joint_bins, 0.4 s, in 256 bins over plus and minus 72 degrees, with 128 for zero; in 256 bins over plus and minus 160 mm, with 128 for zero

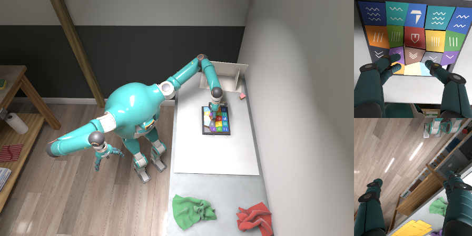R joints 155 106 -88 118 126 -115 -39, 333 -341 260, 0 0 -100, 0 100 0, 126, tips 0 -75 146, 12 74 147, -12 74 147. L joints 102 119 -74 122 -72 85 -12, 367 427 78, 0 0 -100, 76 -65 0, 50, tips 0 34 145, 12 -34 146, -12 -33 146. Torso joints 390. Base. Camera 1027 -385 1412, -48 36 -80, 62 79 -2

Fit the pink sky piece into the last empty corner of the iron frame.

128 128 128 128 128 128 128 255 128 128 128 128 128 128 128 128 128 134 128 121 113 126 131 161 98 128 127 128 128 129 128 128 129 128 128 128 128 128
